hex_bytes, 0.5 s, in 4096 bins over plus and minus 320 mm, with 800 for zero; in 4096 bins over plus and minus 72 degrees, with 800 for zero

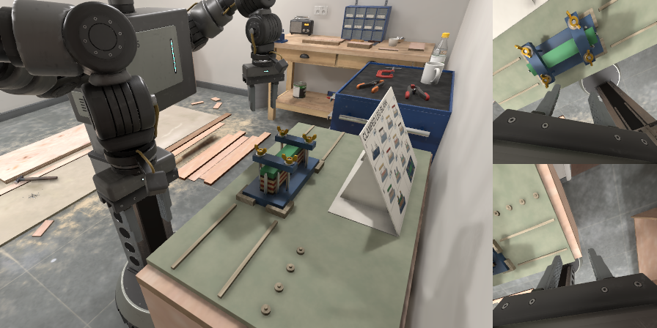R -168 344 354, 0 100 0, -63 0 -78, 50. L 44 318 819, 0 100 0, -95 0 -30, 54. Base. Camera 600, -1 54 84, 100 2 0

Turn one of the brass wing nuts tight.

8008008008008008008BE7D17727EB7FB7FE289825800800800
